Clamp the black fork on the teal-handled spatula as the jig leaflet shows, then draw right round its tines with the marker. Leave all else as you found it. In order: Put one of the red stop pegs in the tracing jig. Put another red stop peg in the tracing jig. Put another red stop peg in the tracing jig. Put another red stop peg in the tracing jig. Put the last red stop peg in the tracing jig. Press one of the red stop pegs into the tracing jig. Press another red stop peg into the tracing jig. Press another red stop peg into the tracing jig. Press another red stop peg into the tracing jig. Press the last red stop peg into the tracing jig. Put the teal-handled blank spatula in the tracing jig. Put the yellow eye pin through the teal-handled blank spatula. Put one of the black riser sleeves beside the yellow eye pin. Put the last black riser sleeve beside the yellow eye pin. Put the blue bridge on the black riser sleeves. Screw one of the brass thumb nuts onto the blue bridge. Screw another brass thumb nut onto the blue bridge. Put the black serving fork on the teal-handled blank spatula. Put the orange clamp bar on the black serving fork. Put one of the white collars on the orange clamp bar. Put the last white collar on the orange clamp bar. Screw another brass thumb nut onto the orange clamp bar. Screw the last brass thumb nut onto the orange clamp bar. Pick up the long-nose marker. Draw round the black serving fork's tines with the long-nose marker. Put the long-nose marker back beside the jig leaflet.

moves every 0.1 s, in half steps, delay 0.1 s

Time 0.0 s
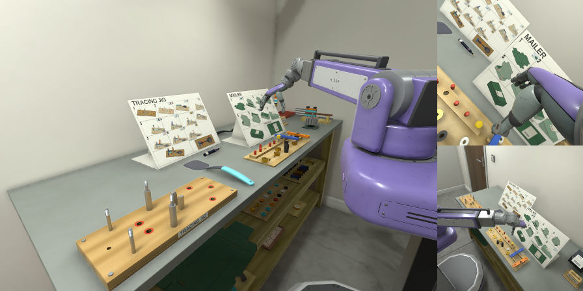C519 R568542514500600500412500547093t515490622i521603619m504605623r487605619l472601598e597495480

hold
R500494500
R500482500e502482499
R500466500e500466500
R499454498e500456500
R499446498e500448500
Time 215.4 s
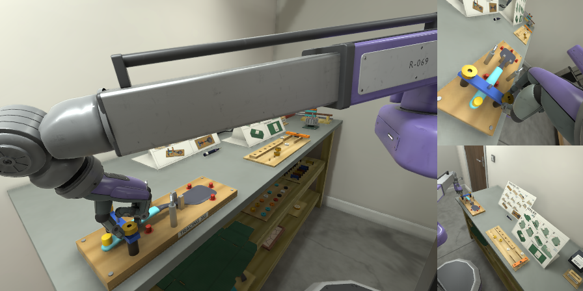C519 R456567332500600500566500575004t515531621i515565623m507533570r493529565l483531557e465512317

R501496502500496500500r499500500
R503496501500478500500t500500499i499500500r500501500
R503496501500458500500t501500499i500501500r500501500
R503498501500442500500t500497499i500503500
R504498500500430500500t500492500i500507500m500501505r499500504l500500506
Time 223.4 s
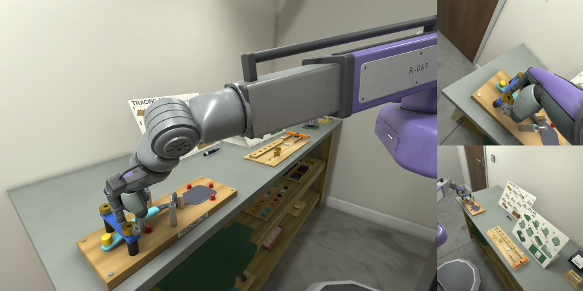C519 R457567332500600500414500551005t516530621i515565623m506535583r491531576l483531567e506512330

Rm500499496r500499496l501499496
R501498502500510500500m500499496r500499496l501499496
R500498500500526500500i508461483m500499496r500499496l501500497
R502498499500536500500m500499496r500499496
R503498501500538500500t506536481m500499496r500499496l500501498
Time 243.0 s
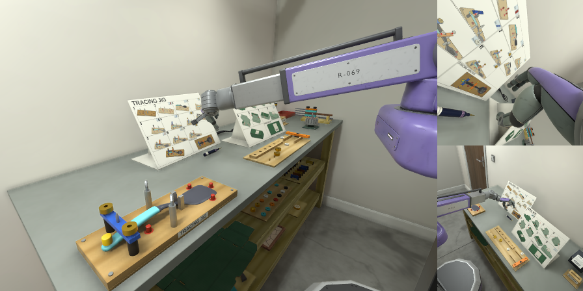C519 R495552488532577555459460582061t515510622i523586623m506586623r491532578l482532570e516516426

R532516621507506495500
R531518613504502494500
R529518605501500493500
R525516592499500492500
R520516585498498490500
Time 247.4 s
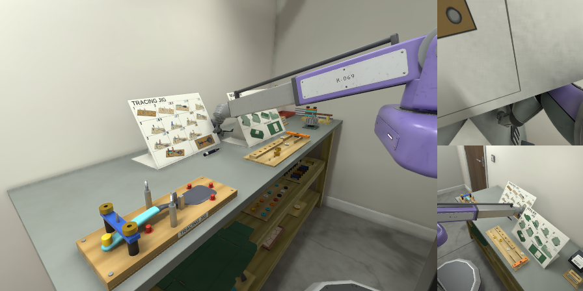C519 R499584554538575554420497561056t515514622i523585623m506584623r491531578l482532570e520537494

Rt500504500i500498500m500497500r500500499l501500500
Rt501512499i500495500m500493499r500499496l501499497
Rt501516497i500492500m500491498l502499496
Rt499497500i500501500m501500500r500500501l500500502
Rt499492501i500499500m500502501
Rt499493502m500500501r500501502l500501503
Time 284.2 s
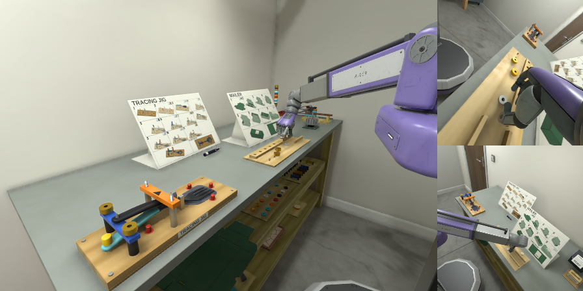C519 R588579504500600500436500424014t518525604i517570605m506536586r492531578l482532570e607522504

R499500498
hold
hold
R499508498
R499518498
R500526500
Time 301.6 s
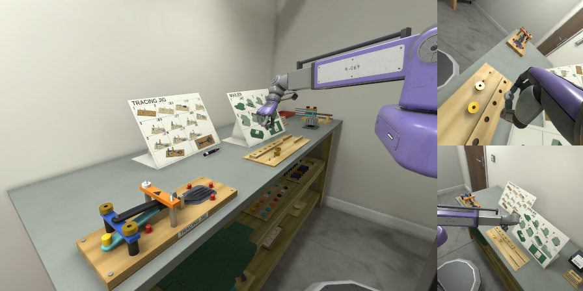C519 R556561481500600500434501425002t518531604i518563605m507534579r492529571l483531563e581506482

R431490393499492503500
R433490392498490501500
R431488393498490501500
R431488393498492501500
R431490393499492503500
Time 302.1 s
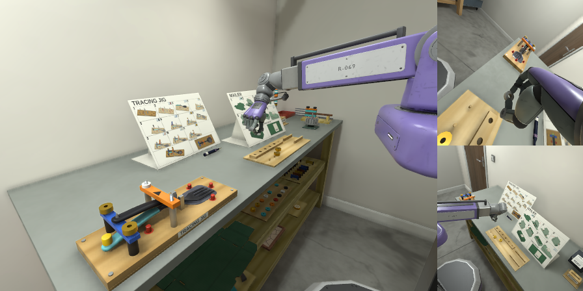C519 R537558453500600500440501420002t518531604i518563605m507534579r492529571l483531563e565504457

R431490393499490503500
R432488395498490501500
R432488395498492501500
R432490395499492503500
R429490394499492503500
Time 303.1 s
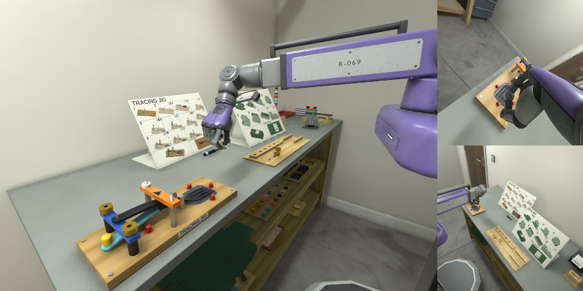C519 R500552396501600501454501411002t518531604i518563605m507534579r492529571l483531563e532499412

R430490396498492501500
R429494394498492501500
R430500396499492503500
R430506396499492503500
R440522409498494501500
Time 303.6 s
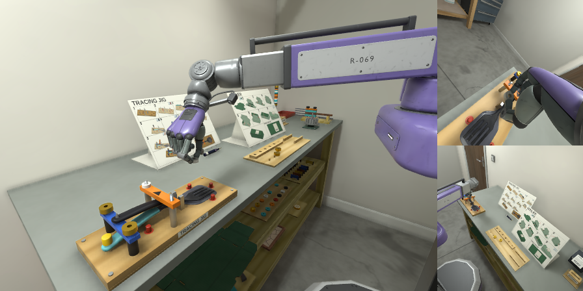C519 R481551367500600501461501408002t518531604i518563605m507534579r492529571l483531563e513498390

R449536424498496501500
R469540455
R488536483497498503500
R497524497
R498510501
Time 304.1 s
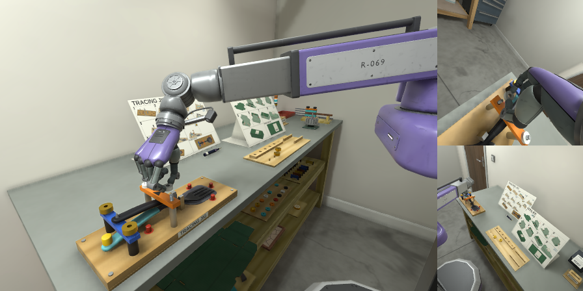C519 R470559350500600500465500406002t518531604i518563605m507534579r492529571l483531563e502505377

R501500502500500500500
hold
hold
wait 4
R503498503
hold
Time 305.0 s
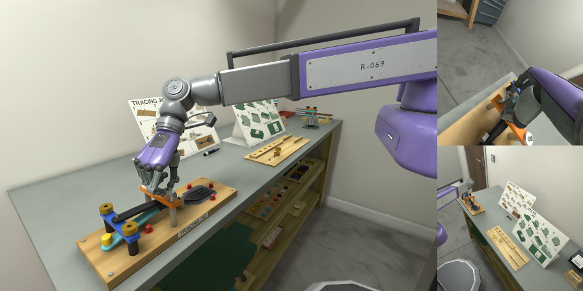C519 R470561350500600500465500406002t518531604i518563605m507534579r492529571l483531563e501507377

hold
hold
R507504506499500498500
R510508509498500496500
R508510508
R504508505
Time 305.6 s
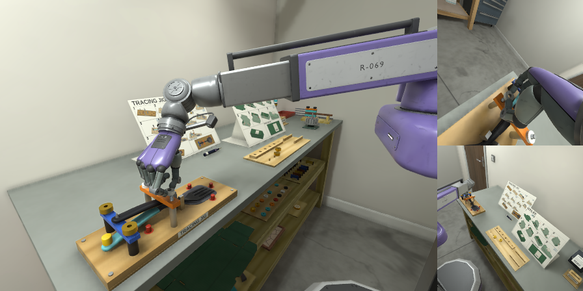C519 R471562351501600499465500406002t518531604i518563605m507534579r492529571l483531563e502508378

R503506501
R503504501
R503504501
hold
hold
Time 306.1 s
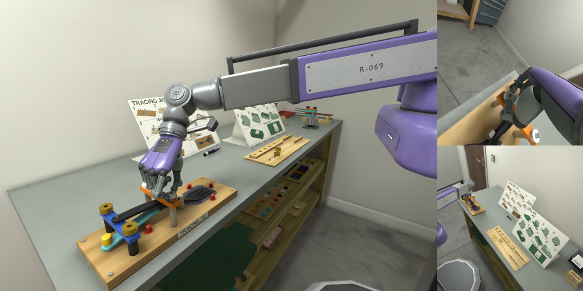C519 R472564352501600499465500406002t518531604i518563605m507534579r492529571l483531563e502509378

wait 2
R501504502
R501508502
R503508501
R503506501t500501499
R502504499t500501500i500499500
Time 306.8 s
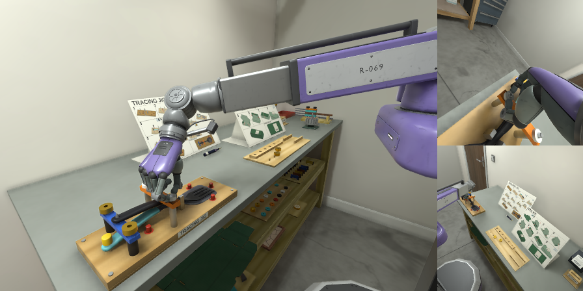C519 R471566352501600499465500406002t518531604i518563605m507534579r492529571l483531563e502511378

Rt500499500i500501500r500500501
R503500501r500500501
Rt500498500i500501500r500500499
Ri500501500r500500499
Rt500496501i500503500
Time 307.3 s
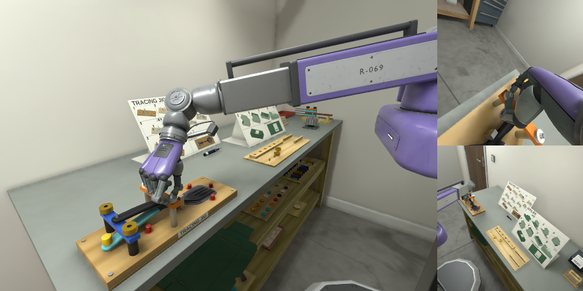C519 R472567352501600499465500406004t518530604i518564605m507534579r492529572l483531563e502512378

Rt499496500i499505500m500501502r500500501l500500502
Rm500501504r500501503l500500504
Rt500499499m499502506l499501506
R501490502r500501503
R501484502r500501503
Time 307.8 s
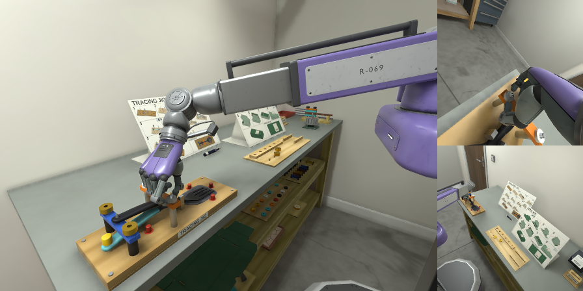C519 R472566352501600499465500406012t517526604i517569605m506535584r492530575l482531568e502512378

R503482501m500501502l500501502
R503484501
R503488501
Rm500500501
hold
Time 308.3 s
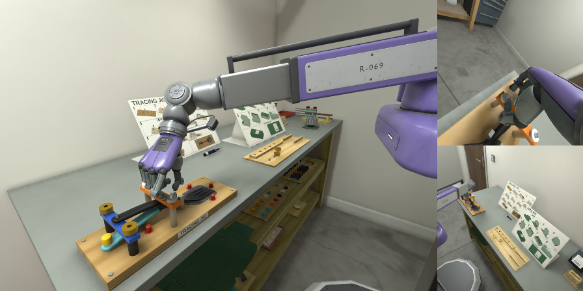C519 R472563352501600499465500406012t518526604i517570605m506536586r492531578l482532570e502509378

hold
Rt500500501i500501502
Rt501495507i499508509
Rt501483515i498521514
Rt499471516i498527511
Rt499471511i500522505
Ri501513500
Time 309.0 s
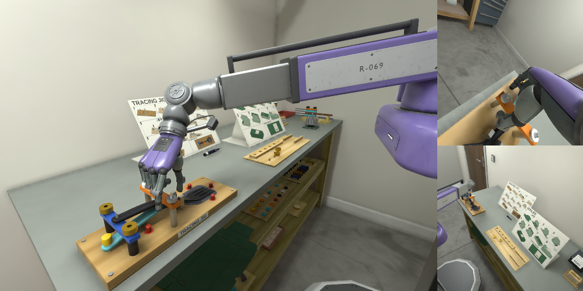C519 R472563352501600499465500406046t518504620i515594620m506536586r492531578l482532570e502509378

Rt500490501i501506499
Ri500503499
Rt498499499
R503488501t497504499i499497501
R506470504t498507500i500493502
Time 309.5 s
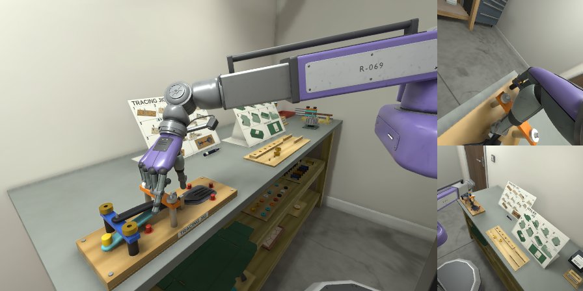C519 R472563352501600499465500406064t517490622i516603619m506536586r492531578l482532570e502509378

R521462513t499509500i500491503
R541468523t500510500i500490502
R563486538t500511500i500491502
R583512555t500511500i500491502
R593532571499502498500t500510500i500493501
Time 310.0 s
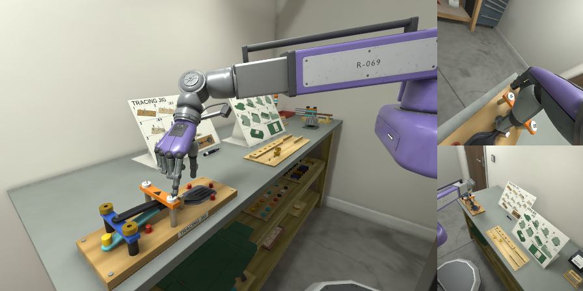C519 R482557358501600499465500406043t515505622i516590622m506536586r492531578l482532570e510503382

R589540579499506498500t500508500i500492501
R581538589501508497500t500506500i499491500
R574530603501510497500t500505500i499494500
R562516610500512496500t500505500
R557506619500514496500t500505500i500497500
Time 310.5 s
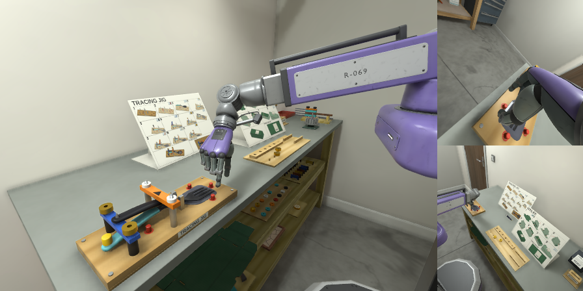C519 R504566381502600498459499409026t515516622i515578623m506536586r492531578l482532570e532510399

R550494622500518496500t500497500i500496500
R548488623500520496500t500498500i500494500m500499497r500499497l501499498
R550484622500522496500i500498500m500501500r499500500l501500501
R553482621500524496500t500504500m500501501
R558484616499528494500t500505500m500501502
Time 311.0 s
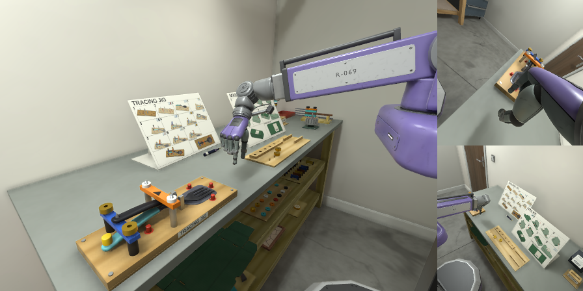C519 R518564413504600496443499418023t515516622i515573623m506536585r491531577l482532570e547509424

R565486613498530495500t500504499i500496500m500499500r500500499l501500500
R572488608498532495500t500501500i500499500m500500501r500500499l500500501
R579492605497534493500t500501500
R586498600497536493500i500502500l500501501
R589502596496538495500
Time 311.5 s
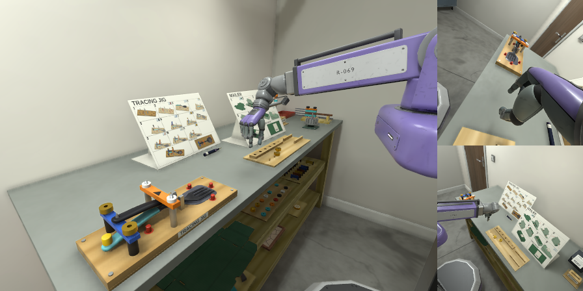C519 R537561441507599490422499438019t515521622i515572623m506536587r491531578l481532571e566507445

R592508595496540495500m500500499
R593516592495544493500l501500500
R589528583493544494500
R576542567494540496500
R551546545497530497500
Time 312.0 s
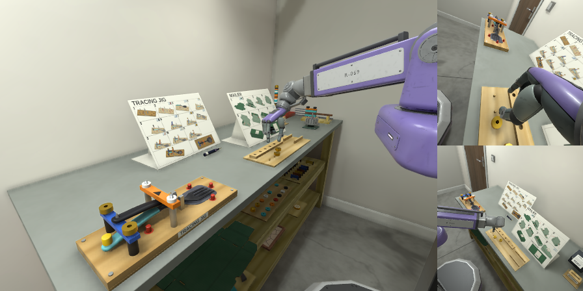C519 R561566464504598481404499472019t515521622i515573623m506537587r491531578l482532570e591511461

R526540524498518496500
R508526508
R501514502
hold
hold
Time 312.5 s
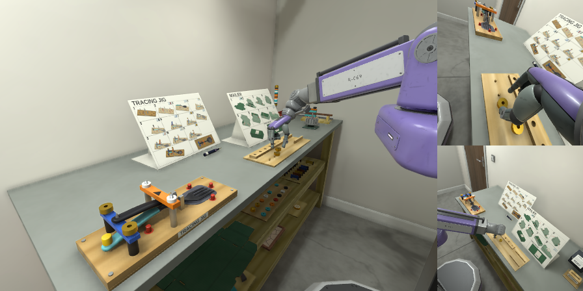C519 R566574468504598479401500483019t515521622i515573623m506537587r491531578l482532570e598518464

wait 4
R499500498
hold
hold
hold
R500510500
R500520500
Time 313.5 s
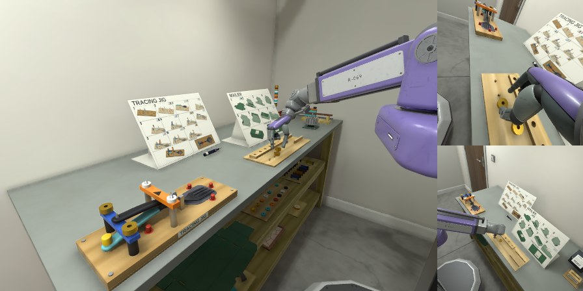C519 R565574468504598479401500483019t515521622i515573623m506537587r491531578l482532570e598518464

R500526500
R499526498t500502500i500497500
R499526498t500506500i500494500
R502522499i500493500
R502512499t499505500i500493500
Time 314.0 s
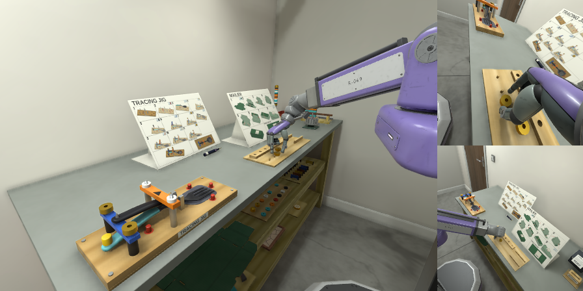C519 R565580468504598479401500483016t515523622i515570623m506537587r491531578l482532570e597523464

Rt499505500i500494499
Rt500501500i500498500
Rt501505498i501494499m500499499r500500498l501500499
Rt501508497i501492499m500498496r500499496l502499496
hold
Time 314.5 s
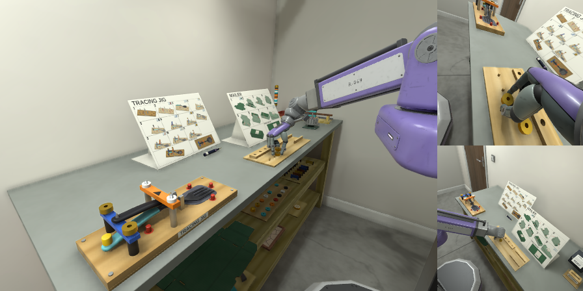C519 R565582468504598479401500483010t515527622i515566623m506536586r491531578l482532570e597525464

Rt500505498i500495499m500498496r500499496l502499496
Rt500504499i500496499m500498496r500499496l501500497
Rm500499496r500499496
Rr500499496
Ri500497500m500500498
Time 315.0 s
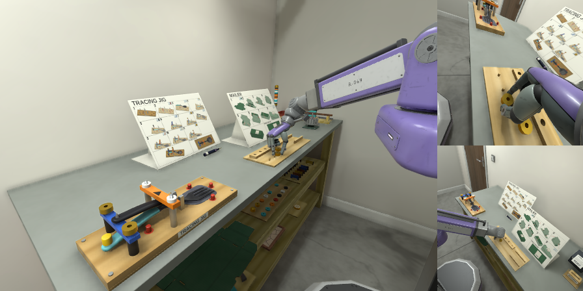C519 R565582468504598479401500483008t515526622i515565623m506533580r491530573l483531564e597525464

hold
hold
R500484500
R497464499
R491436495500496500500
R480414489500494500500
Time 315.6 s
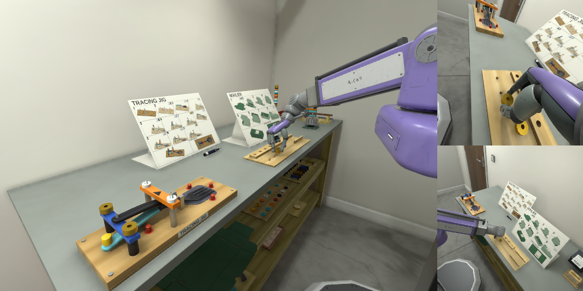C519 R565577468504598480402500483008t515526622i515565623m506534578r491529572l483531563e597522464

R455410476500492500500
R430422461500490500500
R413444447498490501500t501506499i501496500r500500498
R402464436498490501500t501508498i501494499m500500499r500500497l501500500
R399480429499490503500t501509498m500500498l501500499
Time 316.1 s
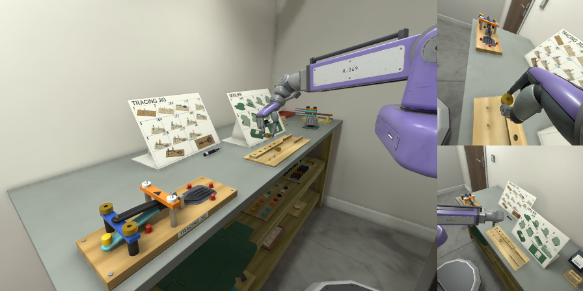C519 R549557458506598480403501474008t515527622i516565623m506533578r492529571l483531563e585505458

R401488426499488503500i501492499m500499497r500500496l501500498
R403492420499488503500m500499496l501500498
R408492416498488501500r500500496
R411490413498488501500r500500496l501500499
R413488412499488503500
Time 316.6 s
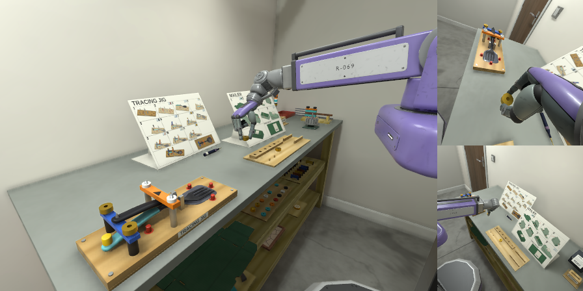C519 R523554438509598481407501464007t516527622i516564623m506533574r492529568l483531560e562502444

R416486410499486503500
R418486409499486503500
R417486407499486503500
R417484407499486503500
R417484407498484501500
